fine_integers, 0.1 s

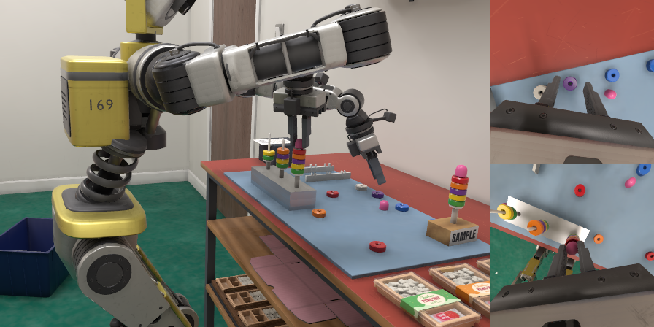R 385 -72 168, 16 10 -98, 52 -86 -1, 21. L 624 -89 64, 38 -21 -90, -49 -87 0, 44. Base. Camera -208 -993 386, 43 87 -25, 90 -43 4
38499,-7210,16753,-29602,-8222,-2786,2089,62350,-8885,6370,28625,-7409,6492,4395,0,0,0

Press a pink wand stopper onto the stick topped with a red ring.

38503,-7201,17154,-29669,-8247,-2701,0,62352,-8872,6384,28624,-7406,6497,4395,-5,-2,-2
